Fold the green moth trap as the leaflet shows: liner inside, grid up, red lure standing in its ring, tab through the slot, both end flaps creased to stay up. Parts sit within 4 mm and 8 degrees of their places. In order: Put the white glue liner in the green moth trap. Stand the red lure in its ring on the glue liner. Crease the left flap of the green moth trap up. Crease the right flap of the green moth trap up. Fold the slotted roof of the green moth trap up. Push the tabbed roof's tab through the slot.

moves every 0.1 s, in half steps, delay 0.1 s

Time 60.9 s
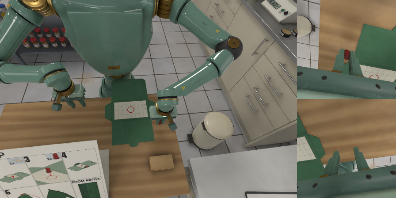C557 R433661340507600501401507486035e360617356 L526668328500600499401500487012e581589367

R514504502 L416492550
R514504504 L412500555
R512502503 L412502555
R513502501 L415504554
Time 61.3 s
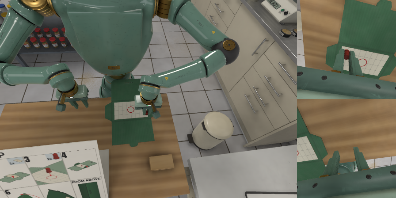C557 R436662340507600502401507486035e362619355 L509665338500600500401500487012e573588360

R514504502 L422512548
R514504504e513512499 L445532535
R512502503 L469548521
L487536510
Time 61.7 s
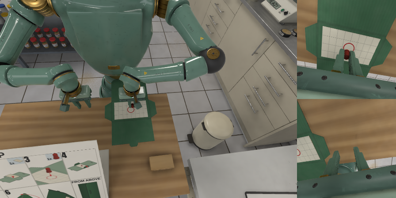C557 R438663341507600501401507486035e365620354 L492669347501600500401501487012e561592352

R504500502
hold
hold
hold
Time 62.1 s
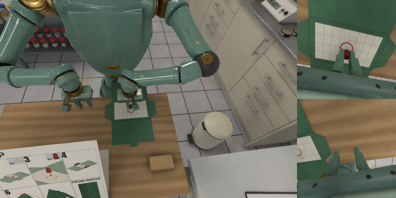C557 R439663341507600501401507486035e366621354 L491674348500600500401500487012e559595352

R497500501 L498500499 B500500501
R493500501 L495500498500502500500 B500500504
R490498502500502500500 L492500499500504500500 B500500507
R488498503500506500500 L490498498500504500500 B500500509
R484500506500506500500 L486498496500504500500 B500500512
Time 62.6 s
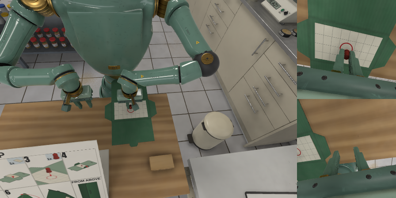C557 R439663341507600501401507485035e365621353 L491674348500600500401500487012e559595353

R482500507500506500500 L483500494500506500500 B500500515
R480498506500506500500 L480500495499508502500 B500500517
R477498507500508500500 L478498495499508502500 B500500518
R474500508499508502500 L476498494500508500500 B500500520
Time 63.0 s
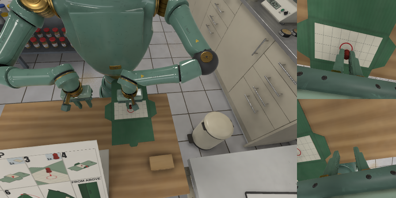C557 R439663341507600501401507486035e365619351 L491674348500600500401500487012e559596355

R474500508500508500500 L475500493500508500500 B500500521
R472500509500510500500 L475500491500510500500 B500500522
R472500509500510500500 L473500492500510500500 B500500523
R472500509500510500500 L473498492498510499500 B500500523
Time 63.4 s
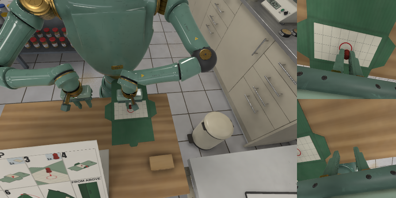C557 R439663341507600501401507486035e364617348 L490674348500600500401500488012e558596360

R472498509500510500500 L473498492498508499500 B500500523
R472498509500510500500 L473498492500508500500 B500500523
R472500509500508500500 L475500493499510502500 B500500522
R473500507500508500500 L476500494499510502500 B500500521
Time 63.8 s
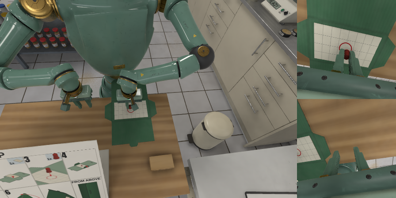C557 R439663341507600501401507487035e363614345 L490674348500600500401500488012e557597364

R476500509500508500500 L478500495500508500500 B500500519
R479500508500508500500 L478498495500506500500 B500500517
R480500506500506500500 L481498494500506500500 B500500516
R484498506500504500500 L485498495500506500500 B500500514
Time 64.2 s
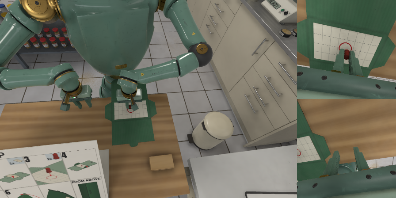C557 R439663341507600501401507487035e362611342 L490674348500600500401500488012e556597367

R488498503499504502500 L488500497 B500500511
R490500502 L492500499500502500500 B500500508
R492500503500502500500 L495500498500502500500 B500500505
B500500503
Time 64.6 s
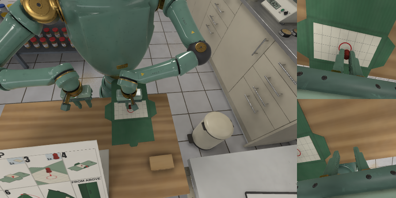C557 R439663341507600501401507486035e363610341 L490674348500600500401500488012e556598369

hold
hold
L504514502
L506526501
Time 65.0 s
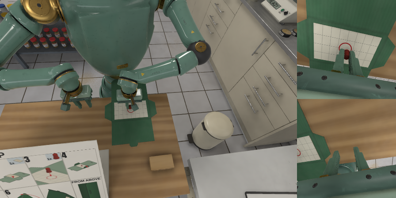C557 R439663341507600501401507486035e363610341 L490674348500600500401500488012e556598369

L504526500
L502518501
hold
hold
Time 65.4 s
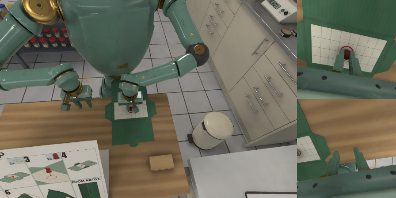C557 R439663341507600501401507486035e363610341 L491679348500600500401500488012e556601370

hold
L500502500500500500523
hold
hold
L499498502
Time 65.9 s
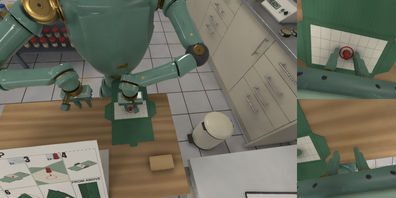C557 R439663341507600501401507486035e363610341 L491679348500600500401500488035e556601370

hold
hold
L500492500
L500466500
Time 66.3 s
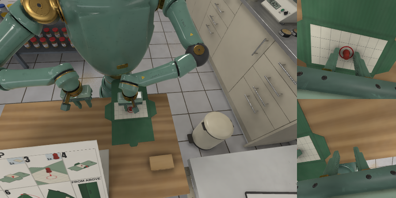C557 R439663341507600501401507486035e363610341 L491679348500600500401500488035e556601370

L505446509500500500509
L521452531500498500500
R512502503 L535474553500498500518
R547514508 L544494568500498500500
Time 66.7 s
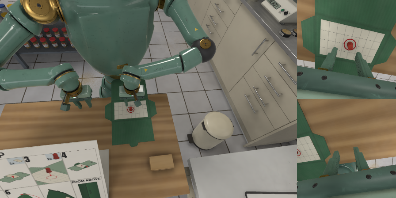C557 R439663341507600501401507486035e363610341 L494670352500600500401500487055e560595370

R577526510 L542512567500498500505
R586532512499502502500 L534530552503498499500
R576538512 L520540533503498499500
R553546508 L508542517
